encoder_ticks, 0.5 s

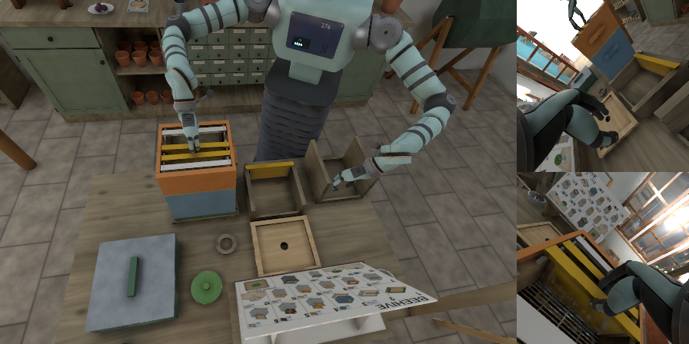R joints 60 60 -52 88 92 -64 27, 579 -235 346, 1 2 -100, 87 49 2, 15, tips 13 25 104, 17 53 106, 4 53 105. L joints 40 62 -42 93 109 -66 -18, 488 260 265, 0 0 -100, -49 87 0, 31, tips 12 -18 104, 18 -61 105, 4 -61 105. Torso joints 341. Base. Camera 1032 82 985, -56 -12 -82, -33 94 8
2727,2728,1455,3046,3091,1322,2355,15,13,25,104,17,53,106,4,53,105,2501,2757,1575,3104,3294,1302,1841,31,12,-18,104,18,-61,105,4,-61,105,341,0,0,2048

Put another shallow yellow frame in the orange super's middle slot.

2726,2725,1455,3041,3091,1323,2351,17,13,24,104,17,54,105,4,55,105,2502,2756,1575,3103,3294,1302,1841,31,12,-17,104,18,-61,105,4,-61,105,341,0,0,2048
